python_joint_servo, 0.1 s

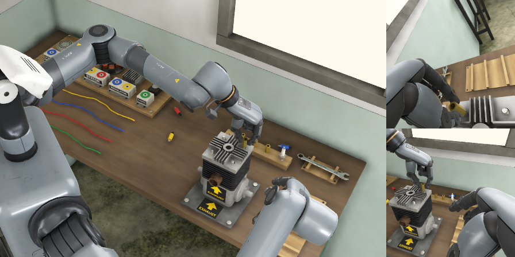R joints 22 72 6 109 112 -81 15, 514 -276 279, -27 49 -83, 88 48 0, 71, tips 16 -13 122, 29 105 124, 6 44 75, -13 40 66. L joints 83 46 -70 103 67 -64 47, 612 -39 219, -1 0 -100, -84 54 0, 1, tips 17 -34 123, 24 -58 125, 6 -45 63, -14 -42 56. Torso joints 607. Base. Camera 13 -780 1219, 35 60 -72, 87 -48 2
right.servo_j([0.376, 1.254, 0.110, 1.896, 1.949, -1.414, 0.253])
right.gripper.move(0.071)
right.move_thumb(0.016, -0.013, 0.122)
right.move_index(0.029, 0.105, 0.124)
right.move_middle(0.006, 0.044, 0.075)
right.move_ring(-0.013, 0.040, 0.066)
left.servo_j([1.449, 0.806, -1.226, 1.804, 1.164, -1.112, 0.828])
left.gripper.move(0.001)
left.move_thumb(0.017, -0.034, 0.123)
left.move_index(0.024, -0.058, 0.125)
left.move_middle(0.006, -0.045, 0.063)
left.move_ring(-0.014, -0.042, 0.056)
torso.move(0.607)
base.move(0.000, 0.000, 0.000)

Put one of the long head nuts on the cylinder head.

left.servo_j([1.449, 0.805, -1.226, 1.803, 1.164, -1.113, 0.829])
left.gripper.move(0.003)
left.move_thumb(0.017, -0.032, 0.123)
left.move_ring(-0.013, -0.042, 0.057)
